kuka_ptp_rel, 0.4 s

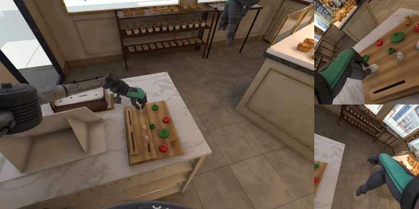R joints 94 38 -71 86 -116 85 -135, 589 -154 440, 0 0 -100, 100 0 0, 96, tips 15 -12 123, 21 106 124, 4 106 125, -13 107 122, -28 104 102. L joints 67 32 -94 52 127 -43 -72, 567 155 59, 2 -6 -100, -38 92 -6, 0, tips 15 -37 125, 17 -53 126, 6 -44 74, -10 -40 66, -21 -39 59. Torso joints 427. Base. Camera 81 9 626, 67 8 -74, 12 -99 0

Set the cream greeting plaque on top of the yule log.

R: PTP_REL {A1 -0.12, A2 0.01, A3 -0.06, A4 0.01, A5 -0.06, A6 -0.12, A7 0.03}
L: PTP_REL {A1 10.90, A2 10.64, A3 -11.00, A4 17.71, A5 -6.57, A6 12.13, A7 23.99}
L: SET_thumb({thumb_x 0.0, thumb_y -6.0, thumb_z -2.0})
L: SET_index({index_x 0.7, index_y 5.2, index_z -1.3})
L: SET_middle({middle_x 0.0, middle_y -0.1, middle_z -3.7})
L: SET_ring({ring_x 0.0, ring_y 0.0, ring_z -2.8})
L: SET_little({little_x 0.9, little_y -1.1, little_z -3.3})
SET_torso({t1 1.1})
